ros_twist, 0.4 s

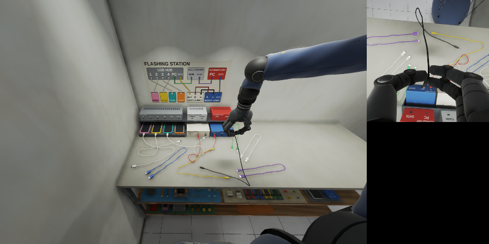R 577 -377 255, -2 -1 -100, 14 99 -1, 1, tips 0 -12 158, 15 12 157, -15 10 160. Base. Camera 139 -21 758, 76 -11 -65, -15 -99 0

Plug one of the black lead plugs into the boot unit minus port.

twist: {linear: {x: 0.131, y: -0.050, z: -0.232}, angular: {x: 0.01, y: 0.00, z: 0.10}}
gripper: {position: 0.000}
thumb: {thumb_x: 0.000, thumb_y: 0.000, thumb_z: 0.000}
index: {index_x: 0.000, index_y: 0.000, index_z: 0.000}
middle: {middle_x: 0.000, middle_y: 0.000, middle_z: 0.000}
cmd_vel: {linear: {x: 0.000, y: 0.000}, angular: {z: 0.000}}
